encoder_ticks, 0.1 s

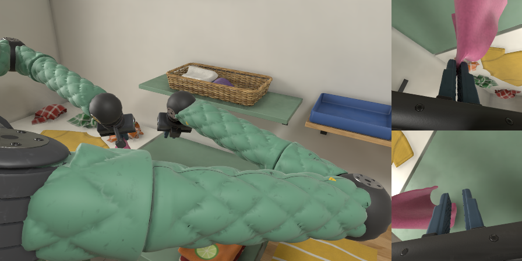R joints 69 45 -79 122 -122 59 41, 711 -31 1069, 40 48 -78, 65 -75 -13, 18. L joints 86 36 -101 134 -134 106 136, 611 94 1069, 56 28 -78, -58 80 -13, 5. Torso joints 794. Base. Camera -31 -546 1558, 77 43 -46, 50 -87 3
2837,2565,1151,3440,656,2723,2514,18,3031,2456,896,3576,524,3249,3592,5,794,0,0,2048

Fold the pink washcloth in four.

2837,2565,1151,3440,656,2723,2514,18,3030,2456,896,3576,523,3248,3592,0,794,0,0,2048
